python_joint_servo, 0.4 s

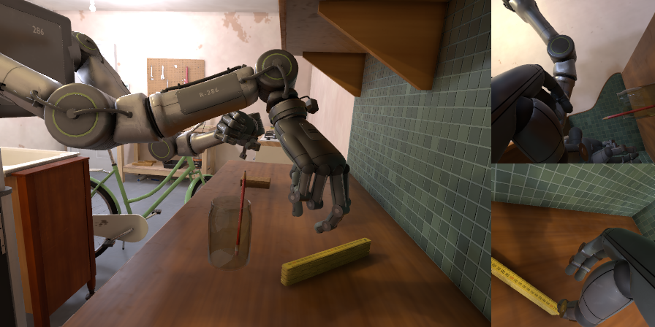R joints 62 6 52 -15 -93 53, 868 -223 128, -7 5 -100, 71 -70 -8, 39, tips 18 27 148, 28 84 149, 8 84 149, -12 48 78, -25 47 71. L joints 41 9 72 101 -86 -141, 714 6 206, 49 -85 -18, 82 52 -25, 14, tips 21 -33 128, 20 -78 130, 8 -52 88, -11 -48 78, -25 -47 71. Torso joints 868. Camera 811 -698 310, -12 97 -21, 99 13 5
right.servo_j([1.081, 0.113, 0.907, -0.264, -1.623, 0.925])
right.gripper.move(0.039)
right.move_thumb(0.018, 0.027, 0.148)
right.move_index(0.028, 0.084, 0.149)
right.move_middle(0.008, 0.084, 0.149)
right.move_ring(-0.012, 0.048, 0.078)
right.move_little(-0.025, 0.047, 0.071)
left.servo_j([0.722, 0.162, 1.250, 1.762, -1.508, -2.456])
left.gripper.move(0.014)
left.move_thumb(0.021, -0.033, 0.128)
left.move_index(0.020, -0.078, 0.130)
left.move_middle(0.008, -0.052, 0.088)
left.move_ring(-0.011, -0.048, 0.078)
left.move_little(-0.025, -0.047, 0.071)
torso.move(0.868)

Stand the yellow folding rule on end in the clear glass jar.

right.servo_j([1.133, 0.043, 0.709, -0.399, -1.490, 1.109])
right.gripper.move(0.040)
right.move_index(0.028, 0.085, 0.148)
right.move_middle(0.007, 0.085, 0.149)
left.move_ring(-0.012, -0.048, 0.078)
left.move_little(-0.025, -0.047, 0.070)
